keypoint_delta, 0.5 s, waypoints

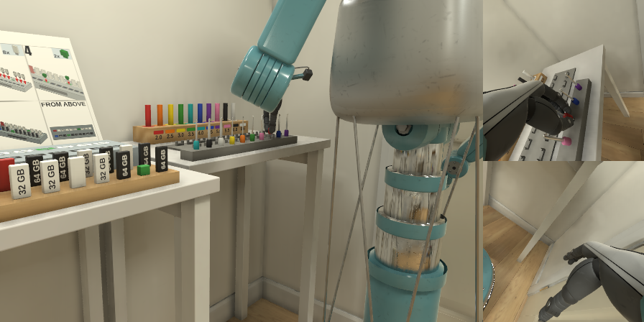R 533 392 1109, 0 100 1, -61 -1 79, 96, tips 15 -12 123, 21 106 124, 4 106 125. L 85 110 1049, 0 100 0, 8 0 -100, 5, tips 16 -38 124, 23 -58 125, 6 -57 125. Base. Camera 962, 0 19 98, 100 -2 0

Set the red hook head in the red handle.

Rt500500500i500500500 L465430546502501505500501495t500493497i499505499m499505498 B500500500
